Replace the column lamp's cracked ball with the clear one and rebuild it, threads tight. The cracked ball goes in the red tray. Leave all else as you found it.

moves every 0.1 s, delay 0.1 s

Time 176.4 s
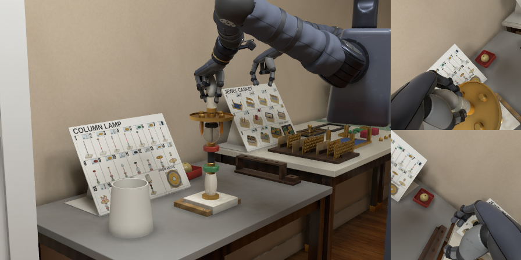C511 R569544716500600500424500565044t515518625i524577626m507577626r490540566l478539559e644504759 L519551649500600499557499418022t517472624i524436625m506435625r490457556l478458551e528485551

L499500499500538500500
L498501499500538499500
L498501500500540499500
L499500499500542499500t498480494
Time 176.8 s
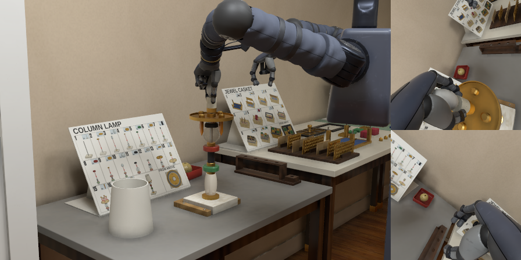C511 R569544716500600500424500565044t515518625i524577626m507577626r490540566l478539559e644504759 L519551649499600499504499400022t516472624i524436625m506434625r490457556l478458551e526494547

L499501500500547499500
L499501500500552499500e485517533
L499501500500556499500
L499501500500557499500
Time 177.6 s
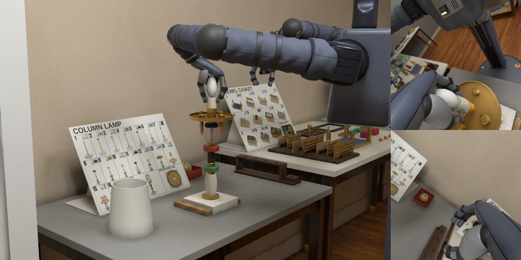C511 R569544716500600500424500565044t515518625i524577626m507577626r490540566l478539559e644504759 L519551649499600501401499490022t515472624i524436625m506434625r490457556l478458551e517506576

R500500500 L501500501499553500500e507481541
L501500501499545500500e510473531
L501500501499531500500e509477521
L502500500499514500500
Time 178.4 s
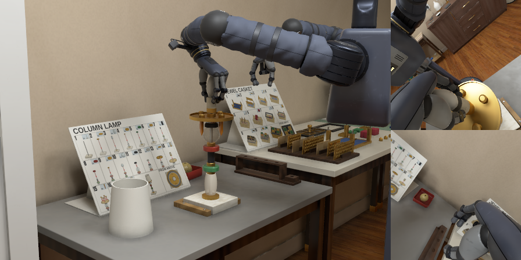C511 R569544716500600500424500565044t515518625i524577626m507577626r490540566l478539559e644504759 L519551649500600500429499570022t514472624i524436625m506434625r490457556l478458551e520497595

Lt501500500i500501500m500501500
Lt500501500i500498500m500498500
L501501501500499500500t500502500i500497500m500497500
L501501501500491500500t499503500i500496500m500496500
L500500500500477500500t500504500i500495500m500496500r500501502l500501501e498500489
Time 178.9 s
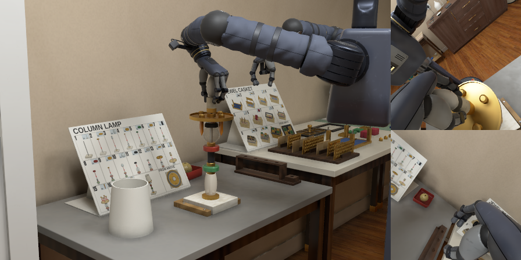C511 R569544716500600500424500565044t515518625i524577626m507577626r490540566l478539559e644504759 L519552649500600500427500569028t515476625i524433625m506432625r490457556l478458551e520497595

L500500499500463500500t500502500i500496500m500498500r500503503l501502505
L500500499500452500500r500502506l500501504e497498468
L500500499501446500500r500501504l501502504
L499499499501444500500l501501504e500496452
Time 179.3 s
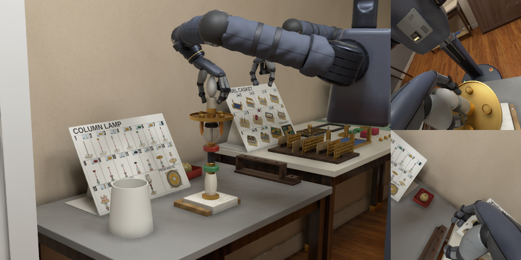C511 R569544716500600500424500565044t515518625i524577626m507577626r490540566l478539559e644504759 L519552650499600499402499518034t515478625i524429625m506429625r490460561l478460555e519497587

L500499499501444499500r500500502l501501504
L500499499501443500500r500500502l500500502e508493448
L501499499501443500500r500500502l500500502e511495448
L501499500501444500500r500500502l500500501
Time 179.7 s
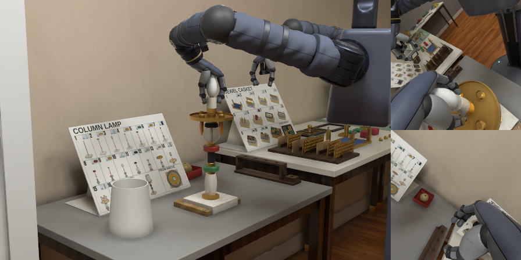C511 R569544716500600500424500565044t515518625i524577626m507577626r490540566l478539559e644504759 L519552649500600499427499431035t515478625i524429625m506429625r490460564l479461559e521494561

L501499500501447500500r500500502
L500499500501451500500e519474475
L501499501501456501500
L501499501501462501500
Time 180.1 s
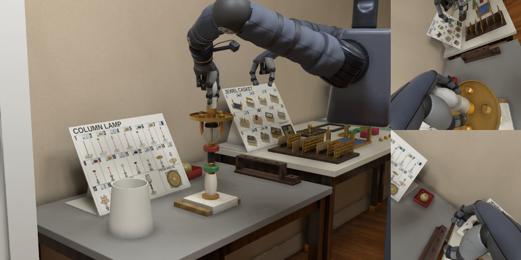C511 R569544716500600500424500565044t515518625i524577626m507577626r490540566l478539559e644504759 L519552649500600499484500401035t515478625i524429625m506429625r490460566l478461560e527489551

L501499501500468500500e522457510
L500500501500471500500
L500500500500472500500e525455525
L501500500500472500500e519468522
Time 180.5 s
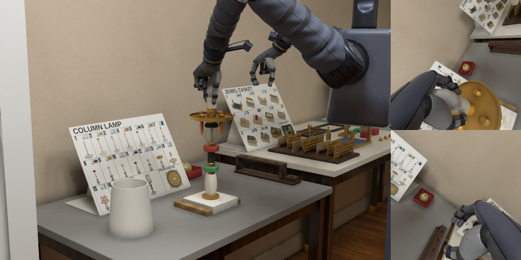C511 R569544716500600500424500565044t515518625i524577626m507577626r490540566l478539559e644504759 L519552649500600500530500405035t515478625i524429625m506429625r490460566l479461560e536471554

L501499500500472500500e510483516
L499500500500471500500e501496511
L499500500500470500500e494504509
L499500500500461500500e486511515
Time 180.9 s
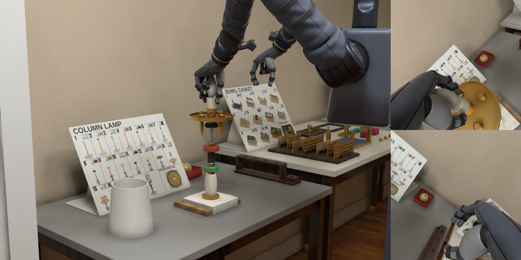C511 R569544716500600500424500565044t515518625i524577626m507577626r490540566l478539559e644504759 L519552649500600500566500425035t515478625i524429625m506429625r490460566l479461560e541462561

L500499501500450500500e479517526
L500500501500444500500e480516538
L500500501500443500500
L500501501499444500500
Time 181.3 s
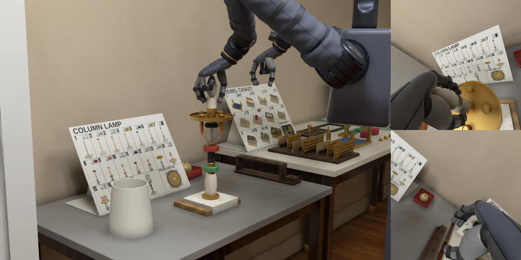C511 R569544716500600500424500565044t515518625i524577626m507577626r490540566l478539559e644504759 L519552649500600501599500488035t515478625i524429625m506429625r490460566l479461560e534468571

L501500500499444500500
L502500500499443499500e505502547
L501500500500444499500t500496500i500503500m500503500e497513538
L501501500500451499500t500494500i500505500m500504500
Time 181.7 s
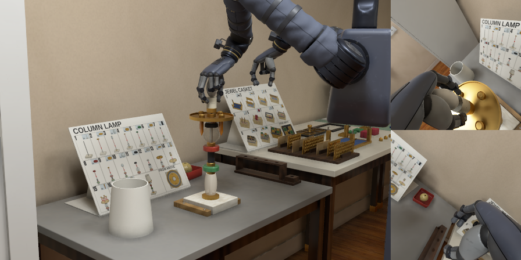C511 R569544716500600500424500565044t515518625i524577626m507577626r490540566l478539559e644504759 L519551649499600500576500565034t515478625i524429625m506429625r490460566l479461560e535468592

L500502499500460499500t500494500m500504500
L500501499499477499500t500495500i500505500m500499500
Lt501496499i499501500m500501500
Lt503488497i499504499m500505499r500499498l500499498
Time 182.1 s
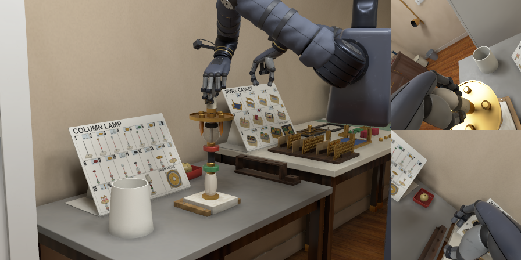C511 R569544716500600500424500565044t515518625i524577626m507577626r490540566l478539559e644504759 L519551649500600500539500592026t514474625i524433626m506431625r490460566l479461560e533473600

L500500499500503500500t503480494i498509497m500509497r500500497l501500497
L500500499500514500500t503479493i498510497m500509497r500500497l501499497
L499500499501528500500t503478493i498512497m500509497r500500497l501499497
L499500499501541500500r500500497
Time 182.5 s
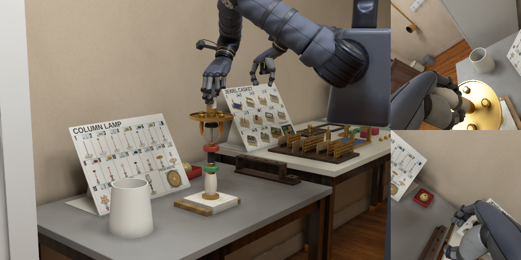C511 R569544717500600500424500565044t515518625i524577626m507577626r490540566l478539559e644504759 L519552649500600500551500586023t515471624i523433625m506434625r490460562l479460556e533473599

L499500500501551500500r500500497l500500498
L499500500500556500500i499511497r500500497l500500498e497496459
L499500500500556500500
L499500501500556500500r500499498l500499498e494507447
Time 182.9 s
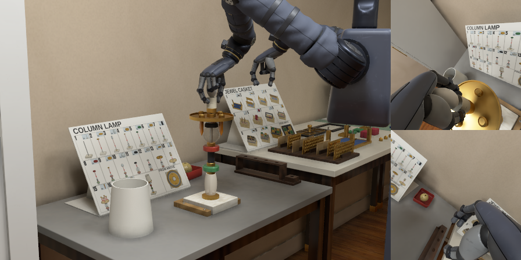C511 R569544716500600500424500565044t515518625i524577626m507577626r490540566l478539559e644504759 L519552649500600500596500528023t514472624i524434625m506434625r490460559l479460554e532471586

L499500501501556500500
L500500500501555500500e496519443
L500500500500554500500r499499499l500499499
L500500501500549500500
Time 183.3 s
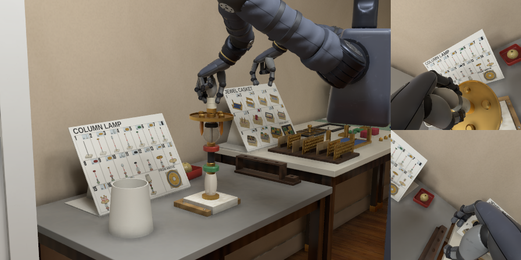C511 R569544716500600500424500565044t515518625i524577626m507577626r490540566l478539559e644504759 L519552649500600500586499449023t514472624i524434625m506434625r490459557l478459552e529476563

L500500501501543500500e501520469
L501500501501540500500r500499499
L501500501500538500500e495524485
L501500501500538500500e489537490
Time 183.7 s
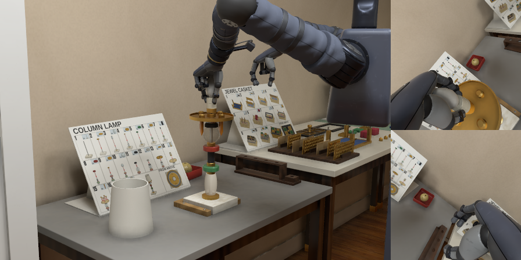C511 R569544716500600500424500565044t515518625i524577626m507577626r490540566l478539559e644504759 L519552649500600500540500408023t514472624i524434625m506434625r490458556l478458551e529485549

L501500501500538500500e487541495
L501500500500540500500
L501500500500543500500
L501500500500546500500
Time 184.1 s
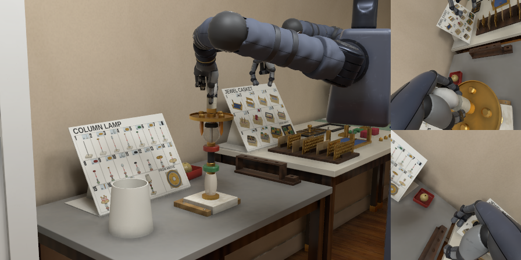C511 R569544716500600500424500565044t515518625i524577626m507577626r490540566l478539559e644504759 L519552649500600500484500401023t514472624i524434625m506434625r490458556l478458551e524499547

L501500500500551500500
L501500500500555500500e486511541
L501500500500557500500
L502500499500557500500
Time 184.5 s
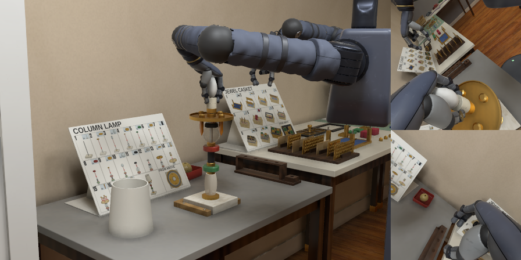C511 R569544716500600500424500565044t515518625i524577626m507577626r490540566l478539559e644504759 L519552650500600500421500439023t514472624i524434625m506434625r490458556l478458551e519507560

L501500499500557500500e495502551
L501500499499557501500
L501500499499557502500e503491546
L501500499499553501500e507478540
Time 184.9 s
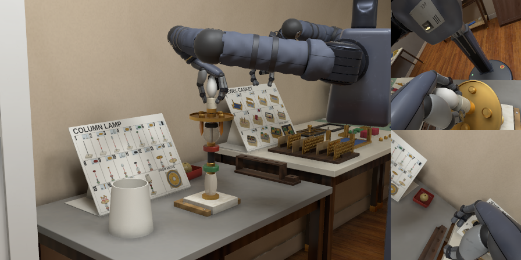C511 R569544716500600500424500565044t515518625i524577626m507577626r490540566l478539559e644504759 L519552650500600501402500518023t514472624i524434625m506435625r490458556l478458551e516508581

L501500499499545501500e510469531
L501500498499533501500e510472520
L500500498500517501500
hold
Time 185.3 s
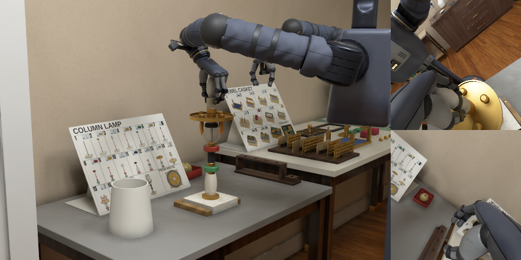C511 R569544717500600500424500565044t515518625i524577626m507577626r490540566l478539559e644504759 L519552650500600500428500569023t515472624i524434625m506435625r490458556l478458551e520499594

hold
hold
Lt502487496i499507498m500505498
Lt500498500i500501500m500501500
L500500498500499500500t500501500i500499500m500499500
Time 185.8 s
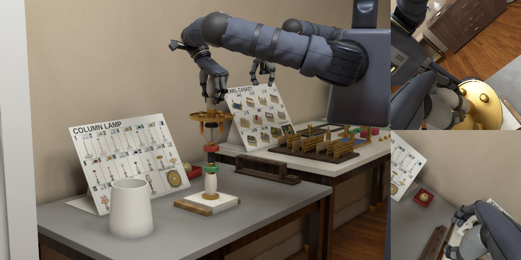C511 R569544716500600500424500565044t515518625i524577626m507577626r490540566l478539559e644504759 L519552650500600500429500570023t515473624i524434625m506435625r490458556l478458551e520498595

L500500498500496500500t500502500i500497500m500497500
L499500499500484500500t500502500i500496500m500496500
L500500499500471500500t501503500i500496500m500495500r500501501l500501501e497499485
L500500499500457500500m500497500r500503503l500500503
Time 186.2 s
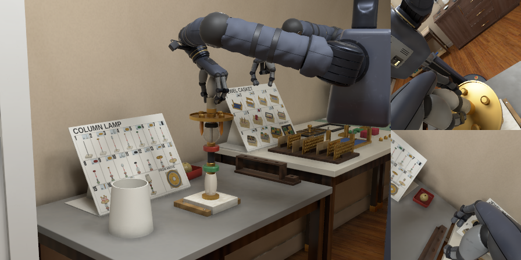C511 R569544717500600500424500565044t515518625i524577626m507577626r490540566l478539559e644504759 L519552650500600500415500552032t515477625i524430626m506430625r490458556l478458551e520498591

L500500499500448500500r500501506l500501504e497498464
L500500499500444500500r500501505l501502506
L500499499500444500500l501502503e502495451
L500499500501444500500r500500502l500500502
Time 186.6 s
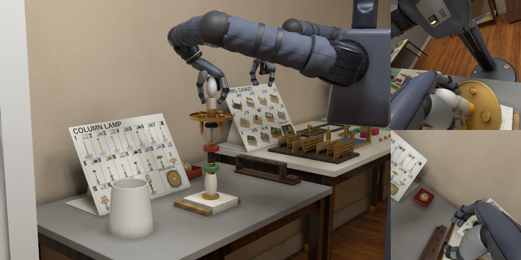C511 R569544716500600500424500565044t515518625i524577626m507577626r490540566l478539559e644504759 L519552649500600499403499477034t515478625i524429626m506429625r490460562l478460557e519497574

L500499500501443500500r500500502l500500502e510490449
L500500500501443500500r500500502
L501499500501444501500r500500502e519478460
L501499500501448501500r500500502l501501501
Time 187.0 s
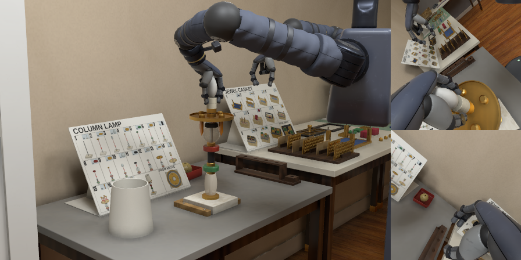C511 R569544716500600500424500565044t515518625i524577626m507577626r490540566l478539559e644504759 L519552649500600499443499418034t515478625i524428626m506429625r490460565l478460559e522494559

L501499501501452500500e523463484
L501499501501459500500
L501499501500468501500
L501500501500474500500
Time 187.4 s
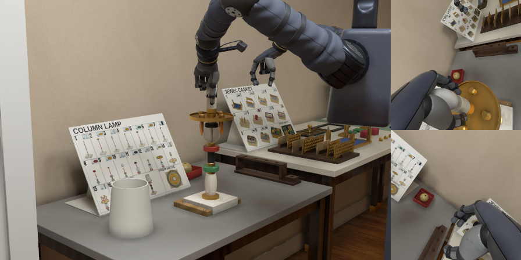C511 R569544716500600500424500565044t515518625i524577626m507577626r490540566l478539559e644504759 L519552649500600500505500400034t515478625i524428626m506429625r490460566l479461560e531479552

L500500500500476500500e521464518
L500500499500476500500e515475514
L500500499500475500500e510484512
L500500500500473500500e507489512
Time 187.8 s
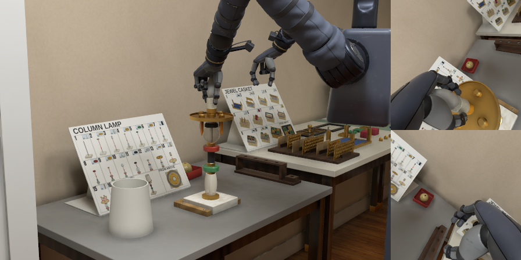C511 R569544716500600500424500565044t515518625i524577626m507577626r490540566l478539559e644504759 L519552649500600500539500408034t515478625i524428626m506429625r490460566l479461560e539465558

L499499501500471500500e501496510
L500499501500470501500e494504508
L500500501500462500500e486511514
L499500500500452500500e480516525
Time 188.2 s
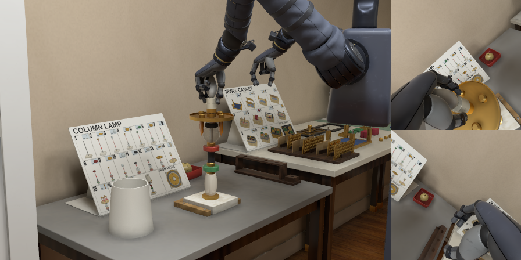C511 R569544716500600500424500565044t515518625i524577626m507577626r490540566l478539559e644504759 L519552649500600500580500439034t515478625i524428626m506429625r490460566l479461560e538465563

L499500500500445500500e479517537
L500500501500443500500
L501501501500443500500
L501500501499443500500
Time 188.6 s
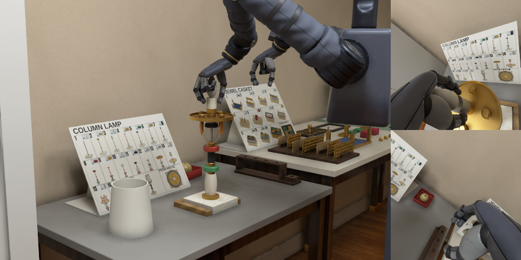C511 R569544716500600500424500565044t515518625i524577626m507577626r490540566l478539559e644504759 L519552649500600501600500506034t515478625i524428626m506429625r490460566l479461560e533468576

L502500500499443499500e505501548
L501501499500444499500t500496500i500503500m500502501e498512538
L500501499500450499500t500494500i500506500m500504500
L500501499499459499500t500494500m500505500
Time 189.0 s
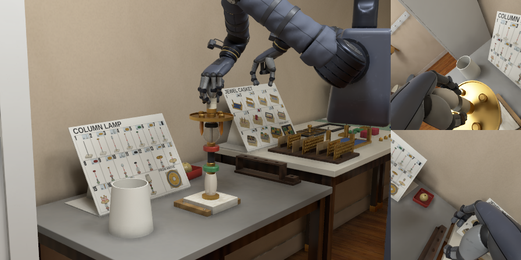C511 R569544716500600500424500565044t515518625i524577626m507577626r490540566l478539559e644504759 L519552649499600501564500577031t515476625i524430626m506430626r490460566l479461560e534470595

L500500500499476499500t500499500i500506500m500506500
Li499506500m500505500
Lt501492498i499503499m500503499l500500499
L501501500501502500500t501483496i499506498m499506497r500500498l500500498
